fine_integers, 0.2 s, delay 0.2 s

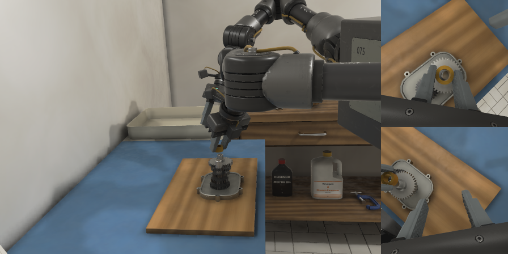R 442 -389 169, 41 29 -86, 57 -82 0, 54. L 438 -259 138, 23 -49 -84, -91 -41 0, 26. Camera 572 786 511, -5 -96 -28, -99 8 -8
44163,-38869,16855,-27564,-8683,-7423,5440,43806,-25945,13754,23133,-14900,6859,2639

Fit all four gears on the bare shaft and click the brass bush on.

44220,-38809,16859,-27565,-8686,-7418,5440,43353,-26284,13090,23119,-14897,6847,109
